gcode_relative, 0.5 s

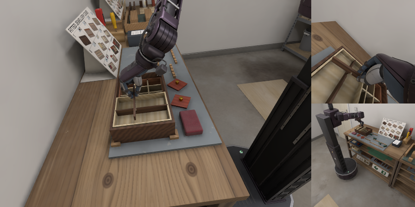R 569 -57 993, 2 -7 -100, 100 -6 2, 2, tips 13 31 105, 21 45 106, 5 46 105, -8 35 51, -18 34 47. Base. Camera 515 357 1319, -3 -74 -68, -99 10 -7

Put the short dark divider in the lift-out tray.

G91 G1 X0.6 Y-0.5 Z-11.7 A1.5 B0.1 C-2.0 S0.0
